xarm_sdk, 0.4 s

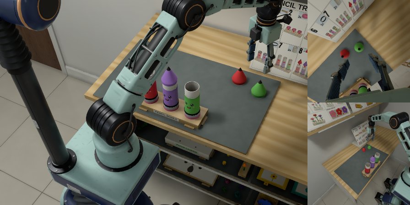R 598 -238 175, -2 1 -100, -48 -88 0, 73. Base. Camera -486 -511 1189, 55 38 -74, 50 -86 -8
arm.set_servo_cartesian([598.2, -238.4, 175.1, 179.9, 1.2, -28.4])
arm.set_gripper_position(452)
base.move(0.0, 0.0, 0.0)

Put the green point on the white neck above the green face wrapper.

arm.set_servo_cartesian([608.2, -250.1, 128.8, 180.0, 0.1, -29.7])
